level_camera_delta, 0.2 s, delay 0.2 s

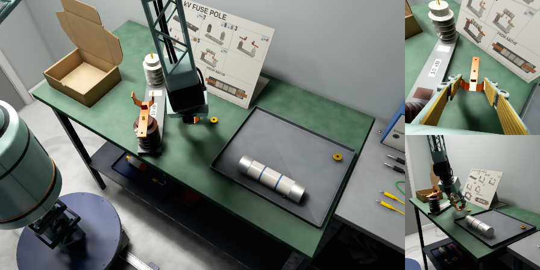R -69 865 759, -3 84 54, 100 0 5, 69. Base. Camera 918, -2 80 60, 100 3 0

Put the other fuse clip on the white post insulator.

R500502500500500500514 B500500500
